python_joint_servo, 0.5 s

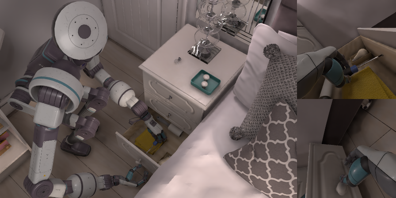R joints 33 45 -46 87 47 22 107, 531 -191 143, 46 89 1, 68 -35 -64, 40, tips 28 31 153, 34 91 154, 9 91 154. L joints 31 17 -27 110 0 -36 9, 590 22 191, 23 -12 -97, -88 41 -26, 25, tips 21 -34 153, 33 -78 154, 9 -80 154. Torso joints 86. Base. Camera 793 -895 2018, -15 55 -82, 97 23 -3
right.servo_j([0.583, 0.777, -0.809, 1.526, 0.819, 0.375, 1.865])
right.gripper.move(0.040)
right.move_thumb(0.028, 0.031, 0.153)
right.move_index(0.034, 0.091, 0.154)
right.move_middle(0.009, 0.091, 0.154)
left.servo_j([0.539, 0.290, -0.471, 1.914, 0.007, -0.637, 0.160])
left.gripper.move(0.025)
left.move_thumb(0.021, -0.034, 0.153)
left.move_index(0.033, -0.078, 0.154)
left.move_middle(0.009, -0.080, 0.154)
torso.move(0.086)
base.move(0.000, 0.000, 0.000)

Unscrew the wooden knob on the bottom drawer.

right.servo_j([0.551, 0.787, -0.767, 1.580, 0.840, 0.338, 1.832])
right.gripper.move(0.057)
right.move_thumb(0.020, 0.013, 0.153)
right.move_middle(0.009, 0.092, 0.154)
left.servo_j([0.538, 0.291, -0.474, 1.914, 0.009, -0.638, 0.159])
left.gripper.move(0.010)
left.move_thumb(0.024, -0.073, 0.138)
left.move_index(0.031, -0.060, 0.148)
left.move_middle(0.008, -0.062, 0.146)
